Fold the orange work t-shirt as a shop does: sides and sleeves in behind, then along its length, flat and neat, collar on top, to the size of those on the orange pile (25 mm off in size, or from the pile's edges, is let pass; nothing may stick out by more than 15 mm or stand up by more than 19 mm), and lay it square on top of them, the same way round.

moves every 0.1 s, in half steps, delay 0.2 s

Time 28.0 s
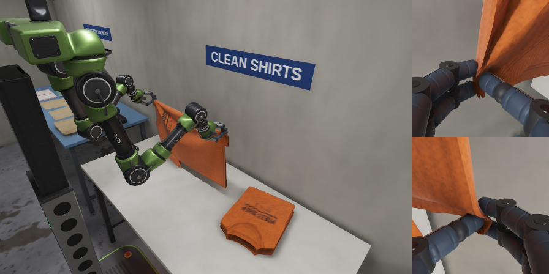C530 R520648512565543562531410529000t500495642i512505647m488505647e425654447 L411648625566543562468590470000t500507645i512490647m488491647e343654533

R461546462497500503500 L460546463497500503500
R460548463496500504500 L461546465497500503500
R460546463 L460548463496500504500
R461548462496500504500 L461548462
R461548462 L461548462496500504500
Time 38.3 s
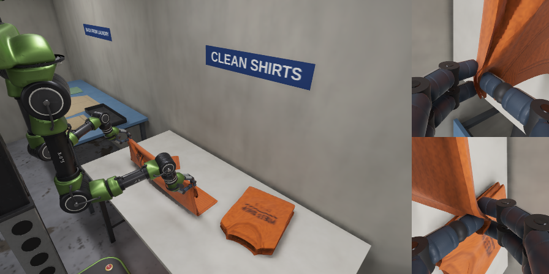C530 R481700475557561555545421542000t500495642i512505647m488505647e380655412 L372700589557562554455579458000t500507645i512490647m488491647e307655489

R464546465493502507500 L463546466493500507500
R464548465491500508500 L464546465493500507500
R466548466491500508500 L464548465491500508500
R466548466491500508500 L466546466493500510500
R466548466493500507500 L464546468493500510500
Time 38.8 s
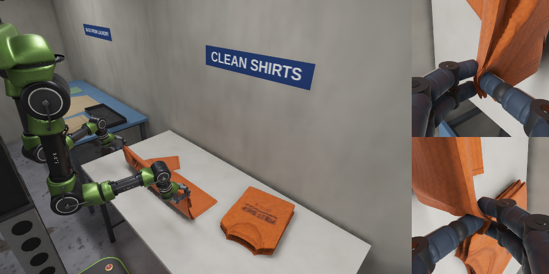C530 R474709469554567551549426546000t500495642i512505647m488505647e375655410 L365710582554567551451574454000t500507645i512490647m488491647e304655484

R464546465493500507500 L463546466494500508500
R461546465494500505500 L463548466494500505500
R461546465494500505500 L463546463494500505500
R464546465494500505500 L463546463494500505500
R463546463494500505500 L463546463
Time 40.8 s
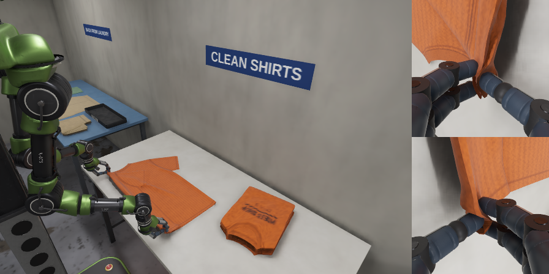C530 R450741446545578543557438554000t500495642i512506647m488505647e359652407 L340741559545578542443562446000t500507645i512490647m488491647e302651469

hold
hold
hold
R499502499 L499502499
R496506496 L496504496
R492510491 L490510493
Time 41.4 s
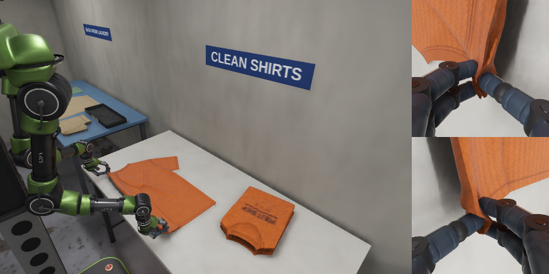C530 R450741446545578543557438554000t500495642i512506647m488505647e359652407 L340741559545579542443562446000t500507645i512490647m488491647e302651470

R488514487 L488514490
R482516484 L485516487
R481516482 L484516483
R481516482 L482514481
R479514481 L481514482
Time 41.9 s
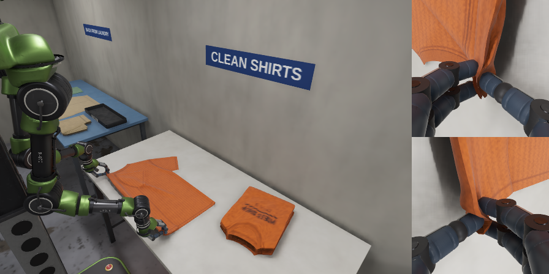C530 R448743444545578543557438554000t500495642i512506647m488505647e358651407 L338743557545579542443562446000t500507645i512490647m488491647e303651468

R479512481 L481512482
R481510480 L481510482
R484506483 L482506484
R488504487 L486504488
hold
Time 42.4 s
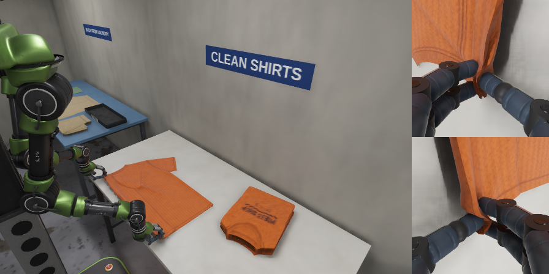C530 R444746440545578543557438554000t500495642i512506647m488505647e355650408 L335746554545579542443562446000t500507645i512490647m488491647e304650466

hold
L499500499
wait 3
Rt500516491i500481489m500482490 Lt500477487i500519490m500520490
Rt500502498i500496495m500497495 Lt500493495i500506496m500506496
Rt500486503i500513499m500513499 Lt500512500i500490499m500490499
Rt500479504i500519500m500519500 Lt500519501i500485500m500484500
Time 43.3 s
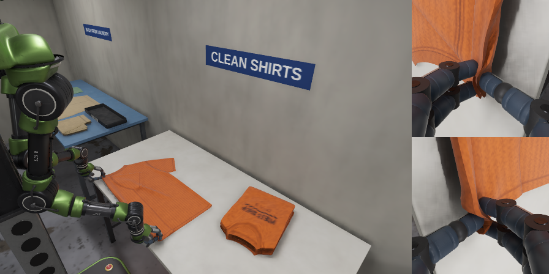C530 R443746439545578543557438554000t500495642i512506647m488506647e354650408 L333746553545579542443562446000t500507645i512490647m488491647e304650465

Rt500477504i500519500m500520501 Lt500520502i500483501m500483500
Rt500488501i500511500m500511500 Lt500511501i500490501m500489500
Rt500497500i500504500m500504500 Lt500503500i500497500m500496500
hold
R499500499m500499500 L499498499m500501500
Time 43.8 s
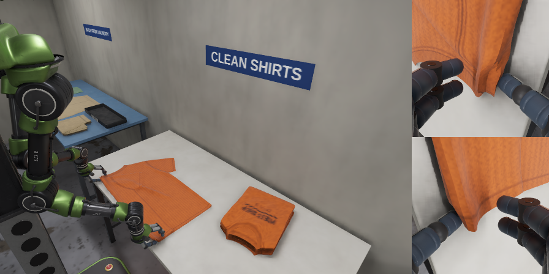C530 R443746439545578543557438554035t500473645i512525646m488526646e354650408 L333746553545579542443562446035t500526646i512474647m488474646e304650465

R499498499i500499500
L499496499
L499496499
hold
L499498499
hold
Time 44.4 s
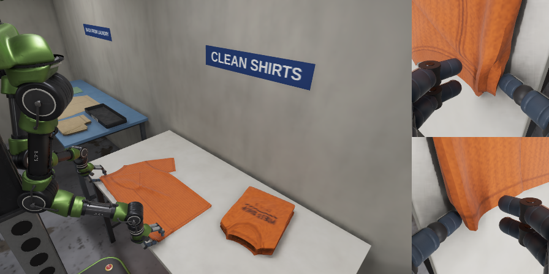C530 R443746439545578543557438554034t500474645i512525647m488525646e354650408 L333746552545579542443561446034t500526645i512475647m488475647e304650464

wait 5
R499500499499500501500 L499498499499500501500
R499498496496500504500 L496498498497500503500
R497498491493500507500 L490498498496500507500
R498498486491500511500 L484498501493500510500
R503498480488500514500 L480498505488500514500
R509496475485500517500 L474496511484500515500
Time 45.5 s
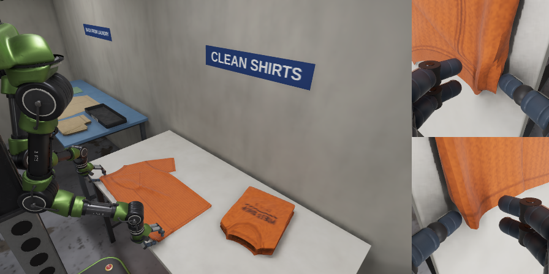C530 R442746438543581541558441556034t500474645i512525647m488525646e355650408 L332746552543581541441559445034t500526645i512475647m488475647e304650465

R519488468482500519500 L470488520481500518500
R528478463481500521500 L464478529481498521500
R528468468483502516500 L471468530484498518500
R523462478488502511500 L479462525
R519458493 L494458520494500505500
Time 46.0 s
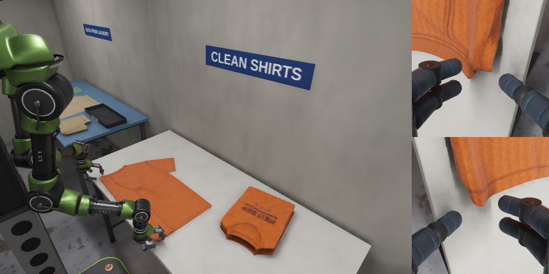C530 R445744432533589532565454561034t500474645i512525647m488525646e361652411 L326744555533589531435546439034t500526645i512475647m488475647e306652471

R521456505499500501500 L505456520
R526452516501500499500 L518454525501500499500
R532452525504500496500 L526452531504500496500
R533454529506500495500 L530454532506500495500
R533460529507500493500 L532460531504500493500
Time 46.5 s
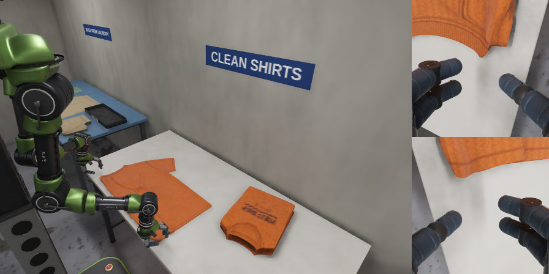C530 R450736432530591529566458562034t500474645i512525647m488525646e364653411 L326735560530591529434542437034t500526645i512475647m488475647e306653474

R526468525 L526468525506500495500
R518478516504500496500 L518478519504500496500
R508488509
hold
hold
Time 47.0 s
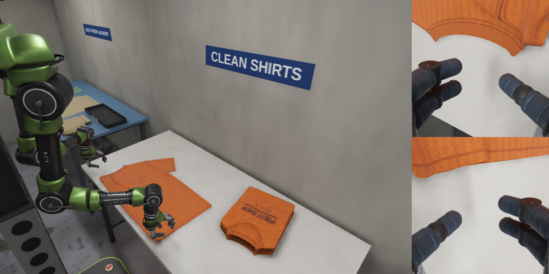C530 R456729437534589532565454561034t500474645i512525647m488525646e366653411 L332728566533589532436546439034t500526645i512475647m488475647e306653476

hold
B501501499
B507505492
B519513478
B532522464
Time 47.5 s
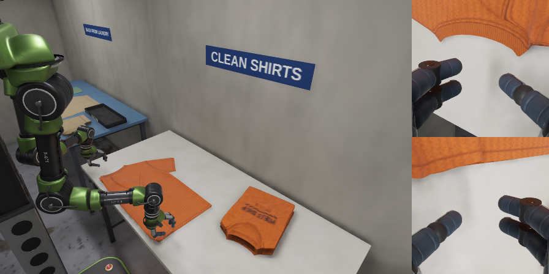C530 R456728437534588532565453560034t500474645i512525647m488525646e366654412 L333728567534588532435547440034t500526645i512475647m488475647e306653478

L504504510499500499500 B542528454
B546530450
R503500508 B545529452
B538525459
R497500490501500498500 B527517470
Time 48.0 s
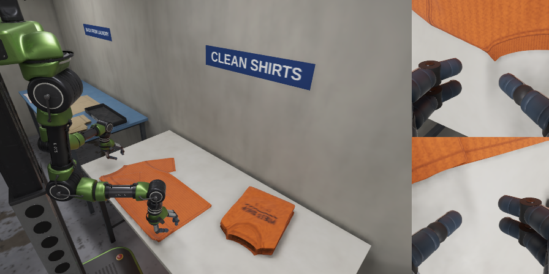C530 R461728443539589525574454549034t500474645i512525647m488525646e368654431 L361728591539588526427547450034t500526645i512475647m488475647e319653506

L495492487 B512508485
R493498486
hold
hold
hold
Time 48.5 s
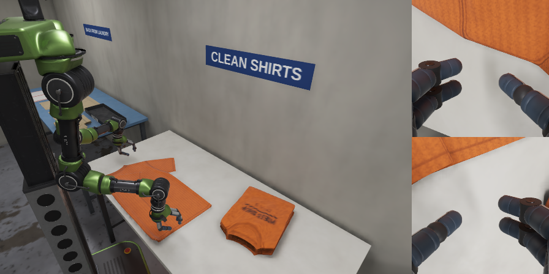C530 R462728442541588524576453544034t500474645i512525647m488525646e368653438 L370727595541588524424547455034t500526645i512475647m488475647e324653514

hold
hold
R502500501
hold
hold
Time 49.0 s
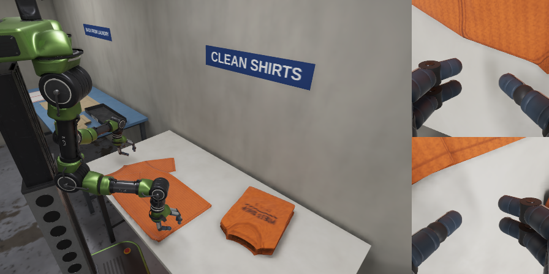C530 R463728443541588523576453545034t500474645i512525647m488525646e369653437 L371728597540588524424547455034t500526645i512475647m488475647e325653515

hold
hold
hold
R502498504t500499500i500501500m500501500 L503498502t500503500i500498500m500497500
R506496509500498500500 L511496502500502500500i500497500
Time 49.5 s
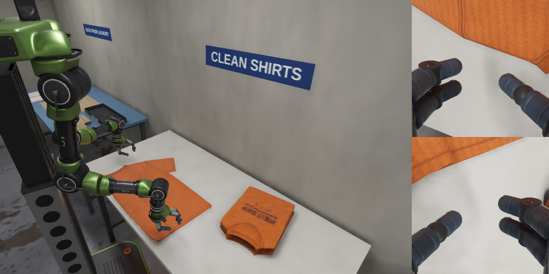C530 R462728443541588524576453545034t500474645i512525647m488525646e369653437 L370728596541588524424547455034t500526645i512475647m488475647e325653514

R510492517500496500500 L521492505500504500500
R518490527500494500500 L532488507500506500500
R526486539499490502500 L547484510499508502500
R536482551499488502500 L560480514499508502500
R542480560498486503500 L574476516498510503500
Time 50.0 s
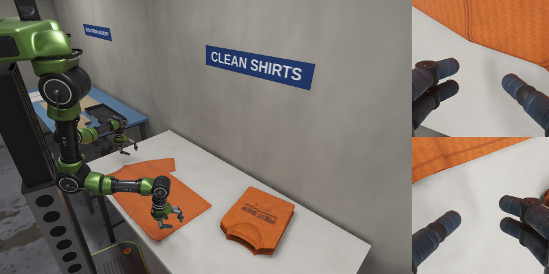C530 R465727447540588525575453547036t500473645i512526647m488526646e371654436 L375726597541588523423547457040t500529645i512472647m488472647e325654518

R547478566497486505500 L580476518497512505500
R551478568496484507500 L585476516496514507500
R552478569496484507500 L587476518497516508500
R551480571496484507500 L588478516497516508500
R551480571494484508500 L588480516496516509500
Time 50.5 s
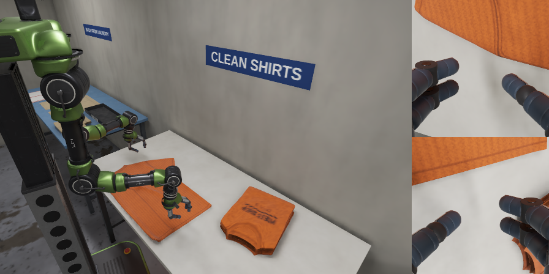C530 R475723460534590526571457556036t500473645i512526647m488526646e384656436 L391722601539590518418543463040t500529645i512472647m488472647e331656530

R551482571494484508500 L588482516496516509500
R552482569493484510500 L588484516495516511500
R554484570491484511500 L588486516494516513500
R554484570488484514500 L589488514494516516500
R554484570486484514500 L591488515495516518500
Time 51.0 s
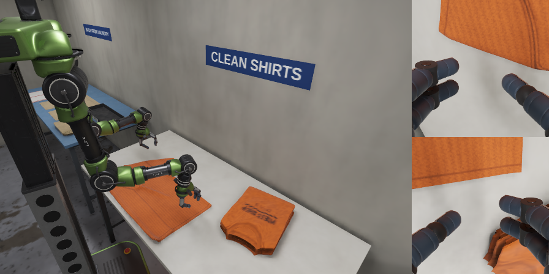C530 R486720474526593525567464565036t500473645i512526647m488526646e402655442 L409719604533594511411535471040t500529645i512472647m488472647e344655543

R556484571484484516500 L589488514494516523500
R554486567482486517500 L588488513494516523500
R550488562482486517500 L581490511494516523500
R541490554484488513500 L569492508495514521500
R531490543486490510500 L556494506495510518500
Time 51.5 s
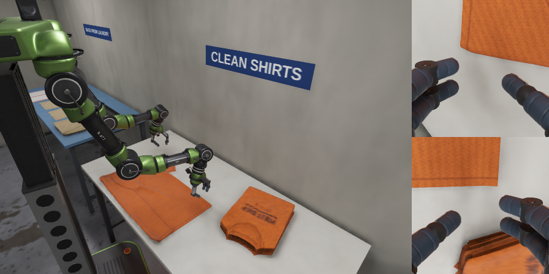C530 R497718488513598515563480575036t500473645i512526647m488526646e424647455 L427717607520598504404520480040t500529645i512472647m488472647e364647556

R522492529490494508500 L538494504498508513500
R514494519492496504500 L525496502499506509500
hold
R502496504
hold
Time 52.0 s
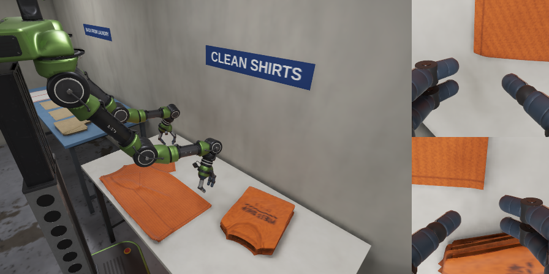C530 R502717494507599508560489580036t500473645i512526647m488526646e434640462 L436717608510599502402511486040t500529645i512472647m488472647e377640562

R500496500500500500500
R498498499
hold
R498502499 L498502499
R497514498e505510503 L498512499e505510503
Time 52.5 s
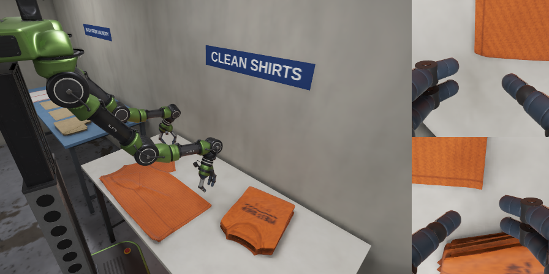C530 R502716495506599508560490580036t500473645i512526647m488526646e435640463 L436717608510599502402510486040t500529645i512472647m488472647e377640562

R498530499e505528503 L498528499e505528503
R497548498e505544503 L498546499e507544504
R498562499e507548504 L498562499e508548506
R498564499e509548504 L498564499e508548506
R498560499e507548504 L498560499e507548504
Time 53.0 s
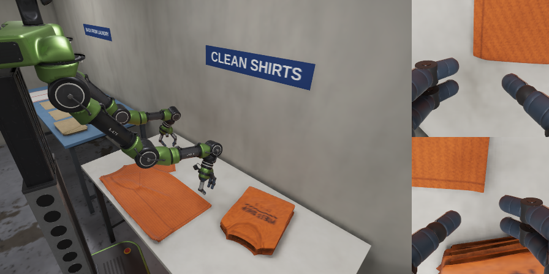C530 R502723494506599508560490580036t500473645i512526647m488526646e435646463 L436723608510599502402510486040t500529645i512472647m488472647e377645562

R498552499e505550503 L497552498e505550503
R497550498e505550503 L497552498e505550503
R497550498e505550503 L497550498e505550503
R497550498e505550503 L498550499e505550503
R498548499e503552502 L498546499e505550503
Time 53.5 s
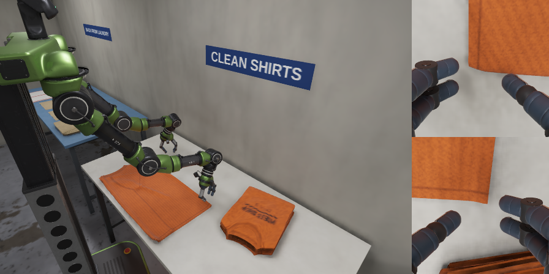C530 R502735495506599508560490580036t500473645i512526647m488526646e435656463 L436735608510599502402510486040t500529645i512472647m488472647e378656562

R498538499e502552501 L498538499e502552501
R498524499e502536501 L498524499e502536501
hold
hold
hold
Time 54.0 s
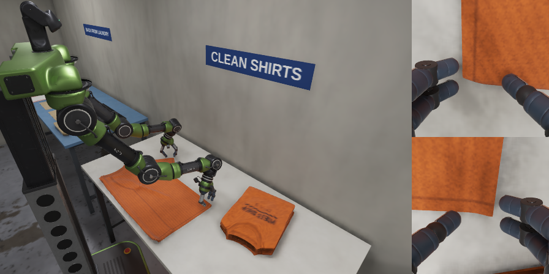C530 R502742495506599508560490580036t500473645i512526647m488526646e435666463 L436742608510599502402510486040t500529645i512472647m488472647e377665562

hold
hold
R498500499499500502500 L497500498499498502500
R496504499496502502500 L495504497499498504500
R492508497494504506500 L492508494499496509500
R489514498491506506500 L490514493498496511500
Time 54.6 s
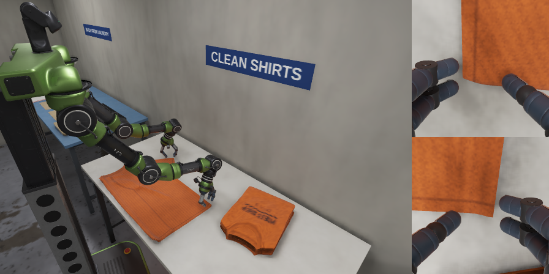C530 R502743495506600508560490580036t500473645i512526647m488526646e435665463 L436743608510600501402510486040t500529645i512472647m488472647e378665563

R491518496491504506500 L490520493498494511500
R492522497491504506500 L492522494498496511500
R492524497494502506500 L492524497
R494526498495502504500 L492524497500498507500
R494522498 L494520498
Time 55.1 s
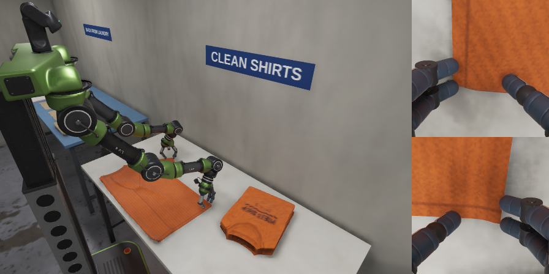C530 R500746494502600502562497578036t500473645i512526647m488526646e439661466 L434746607503600500402503483040t500529645i512472647m488472647e382662565

R494516498499500502500 L495516497
R495508497499500502500 L497508498499500502500
R497504498
hold
Rt500499501
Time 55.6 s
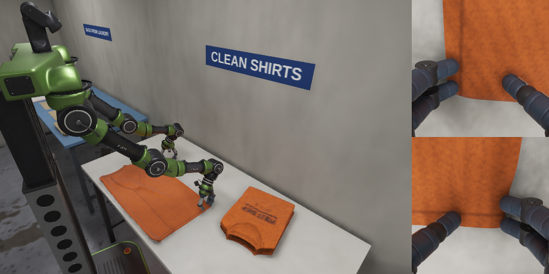C530 R500750494500600500563500578035t500473645i512526647m488526646e442658468 L434750607500600500402500482040t500529645i512472646m488472646e385659566

hold
L495504497
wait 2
R495504497t500504500i500495500m500495500 L493504496t500495500i500505500m500504500
R493504496 L491504496
R492504494t500505500 L489504495t500495500m500504500
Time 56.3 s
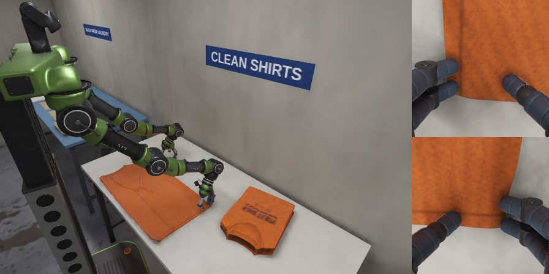C530 R500750494500600500563501578035t500473645i512526646m488526646e443658469 L434750607500600500402500482040t500529645i512472646m488472646e385659566

R493504493t500504500i500495500m500495500 L488504497t500495500i500504500m500504500
R493504493t500504500m500495500 L488506497t500495500i500504500m500504500
Rt500504500i500496500m500495500 L488504497t500496500i500504500m500504500
R494504494i500496500m500495500 L489504498t500496500i500504500m500504500
R493504493t500503500i500496500m500495500 L491504496t500496501i500504501m500504501
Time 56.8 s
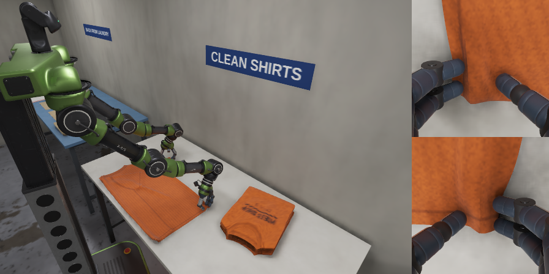C530 R499750493500600500563500578022t500479645i512519646m488518647e441660467 L432750606500600500402500482026t500522645i512478646m488478646e383661566

R493504493t500503501i500496500m500495500 L489504495t500496501i500504501
R493504493t500503501i500496500m500495500 L489506495t500495500i500504500m500504500
R493504493t500503501i500496500m500495500 L488506497t500494500i500505500m500505500
R493504493t500504500i500496500m500495500 L488506497t500495500i500505500m500505500
R493504493t500504501i500496501m500495500 L488506497t500495500i500504500m500504500
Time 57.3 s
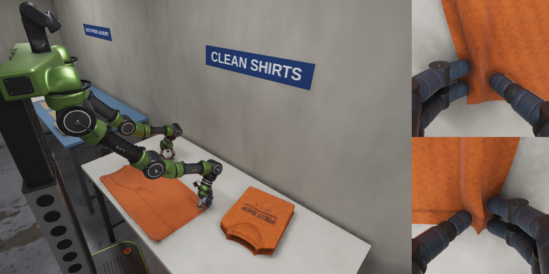C530 R498750492500600500563500578011t500484645i512513646m488512647e440661466 L431750606500600500402500482014t500515646i512484646m488483646e381662565

Rt500504501i500496501m500494500 L491506496t500495500i500505500m500504500
Rt500504501i500495500m500494500 Lt500495500i500504500m500504500
R495506497t500500499i500494499m500493499 Lt500495500i500504500m500504500
Rt500499500i500493500m500493499 L495506497t500495500i500504500m500504500
Lt500497500i500505500m500504500
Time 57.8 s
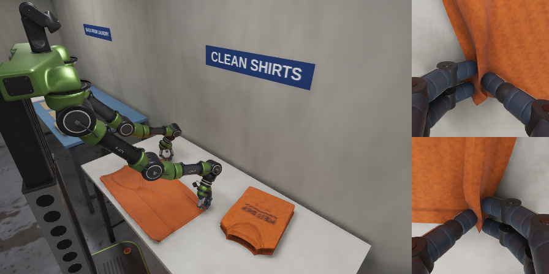C530 R498749491500600500563500578002t500489646i512508647m488507648e439662465 L430750606500600500402500482001t500508645i512490646m488489646e380663564

Ri500494499 Lt500501500m500505500
Rt500510496i500492496m500489495 Li500506500m500505500
Rt500521490i500484491m500481490 Lt500500499i500501499m500506499
Rt500528484i500479487m500475485 Lm500506499
Rm500476486 Lm500506499
Lt500494497i500505498m500505498
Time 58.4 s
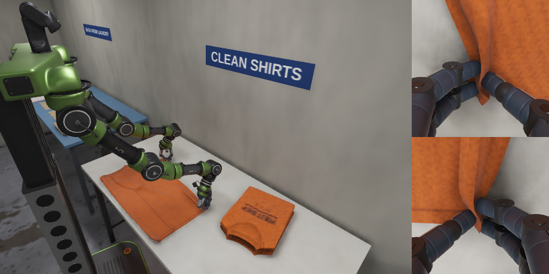C530 R498750491500600500563500578000t500488645i512503647m488504648e438662465 L430749606500600500402500482000t500509646i512493647m488493647e380663564

Ri500480489 Lt500484492i500513495m500512494
Lt500476486i500520491m500519490
Lt500474484i500521489m500521489
Lm500520489
hold
hold
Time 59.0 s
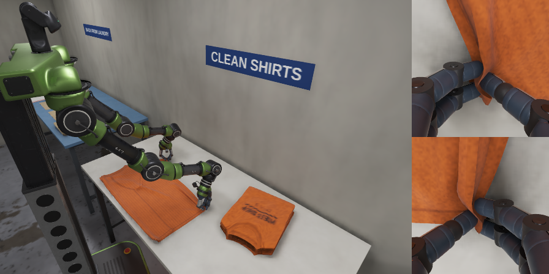C530 R497750491500600500563500578000t500489645i512503646m488503647e438662465 L430750606500600500402500482000t500507644i512495646m488495646e380663564

L497504498
R497504498501500498500 L497502498501500498500
R497502498502500497500 L495500497501500496500
R497500498505500496500 L495496497501500491500
R497498498505500496500 L495490497501498488500
R497496498508500496500 L495484497502498487500
R497494498509500494500 L493478496504496483500
R496492495510500492500 L492476494505496479500
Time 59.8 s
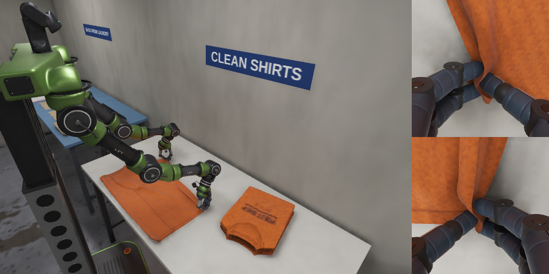C530 R497750491502600502563497578000t500489645i512503646m488502647e436665463 L429749606506600501402506481000t500507644i512495646m488495646e375667561

R496490495512500489500 L490472493506496477500t500475485
R496488495512502489500 L488468492505494475500
R496486495515502488500 L485464490507494471500
R496486495516502487500 L483462489507492468500
R493486496516502487500 L483462486508492467500
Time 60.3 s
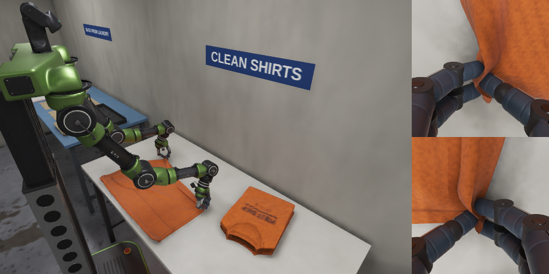C530 R497748491509599510563486577000t500489644i512503646m488502647e429670459 L428743605521598505405522478000t500507644i512495646m488495646e363674555

R493484496517502485500 L481460485510490468500
R493484493517502485500 L480460484510490468500
R493486493517502485500 L476460482510488468500
R491486492516504487500 L476460479511486466500
R491486492516504487500 L471458475511486466500
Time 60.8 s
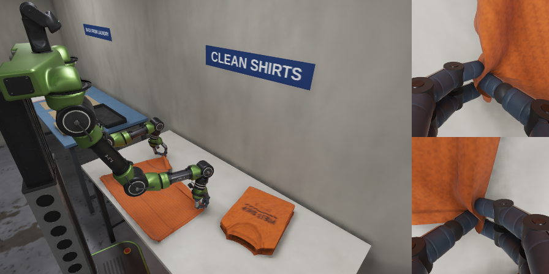C530 R496745490518596522562471573000t500489644i512503646m488502647e420675453 L425735602542590513414544474000t500507644i512495646m488495646e349679545

R489486491516504487500 L470458473512486467500
R488486489517504485500t500525486 L467460470511484469500
R487488487517504485500 L465462467512482472500
R486488488516504487500 L463464465511482473500
R487488487514504486500 L461468464511482476500
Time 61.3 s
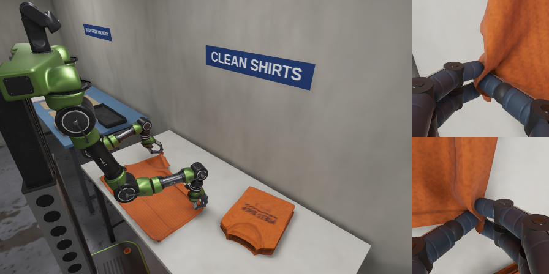C530 R495742489528591532560457567000t500490644i512503646m488502647e411678447 L419727597558577525429564470000t500507644i512495646m488495646e334682533

R486490488514504486500 L461470464510482478500
R486492486514504486500 L459474460511480481500
R484490484514504486500 L457474457510478482500
R482490483514506486500 L452476453511478483500
R482492483514506486500 L449476451510476485500
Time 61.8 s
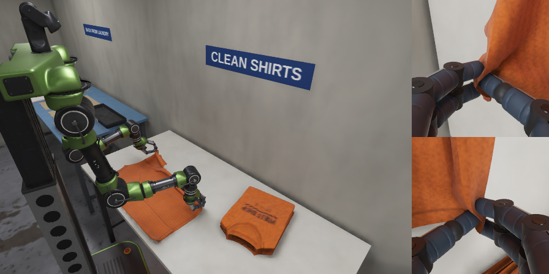C530 R492740486538584540557445561000t500490644i512503646m488502647e401681442 L412721590565566539444575466000t500507644i512495646m488495646e318680521

R481494482513506487500 L445480449509476487500
R480494484512504489500 L445482449508476488500
R480494484509504489500 L447488450506478492500
R481496485508502491500 L449492451503480495500
R481498485507502493500 L450500452502480497500
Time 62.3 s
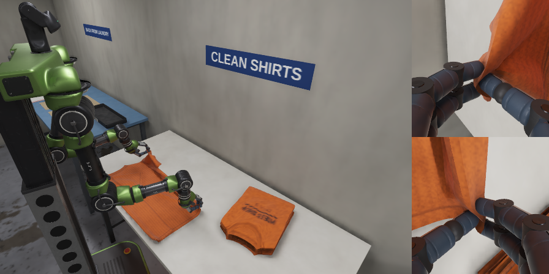C530 R489739483546576545554435554000t500490644i512503646m488502647e392681438 L401717580562557553456582463000t500507644i512495646m488495646e300673513

R484500484506502494500 L450506452500482500500
R484502484 L452514453499482502500
R484504484503502495500 L452520453498484503500
R484506484 L452526453496484502500
R483506486502502497500 L452530453495484504500
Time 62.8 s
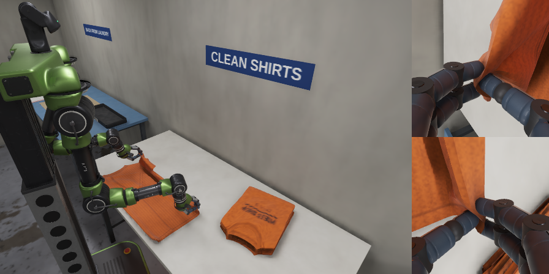C530 R486739480550573548552431550000t500490644i512503646m488502647e385681436 L391718571555557561462582458000t500507644i512495646m488495646e286667517

R483506486502502497500 L454534454495484504500
R483508486 L454536457494486506500
R486508486 L457536459495486504500
R487508487 L459534460495486504500
R487510487 L461536462493486503500
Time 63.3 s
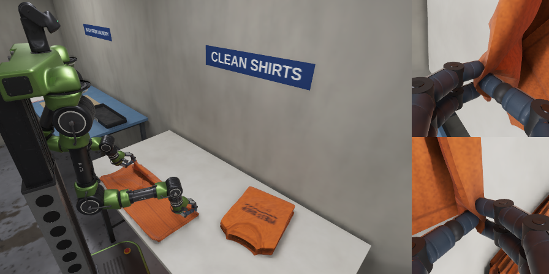C530 R483740477552571548551430549000t500490644i512503646m488502647e381681435 L382725562546561564464579451000t500507644i512495646m488495646e277663529

R489510488 L461540462492486504500
R488510489 L463542465492488504500
R489508491 L466542468495490504500
R489508491 L473538472495490504500
R491508492 L475536476495492504500
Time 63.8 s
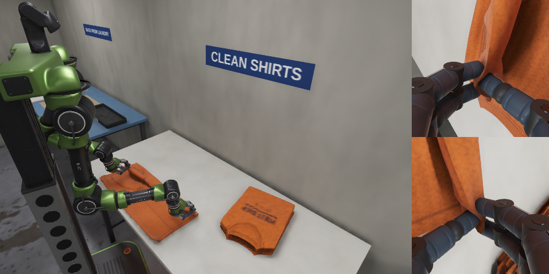C530 R480742475552571548551429549000t500490644i512503646m488502647e378681434 L374733555539565566467576444000t500507644i512495646m488495646e277662544

R493508493 L480530479493492503500
R494508494 L481528482
R496506495 L484522484496496502500
R496504495 L489518488497496501500
L492514490
